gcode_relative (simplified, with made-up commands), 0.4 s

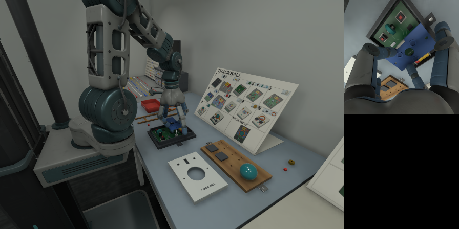R 382 -22 882, 0 -6 -100, 100 1 0, 41, tips 0 -30 157, 98 0 156, 0 30 158, -97 0 155. Base. Camera 122 -572 1224, 37 81 -45, 90 -43 -2

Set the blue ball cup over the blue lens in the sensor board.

G91 G1 X0.3 Y-0.1 Z-11.8 A0.5 B-0.5 C0.0 S25.8
